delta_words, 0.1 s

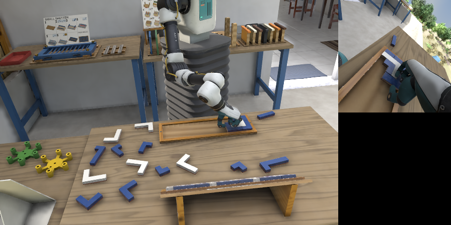R 215 694 978, -3 100 1, 99 2 11, 16, tips 18 25 108, 17 68 108, 7 44 66, -10 42 58, -22 41 53. Base. Camera 1536, -4 52 85, 100 8 0

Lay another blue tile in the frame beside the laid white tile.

R up 1 tipaway 0 open 1t500500499i500502500m500500506r500499506l500499504 B500500500
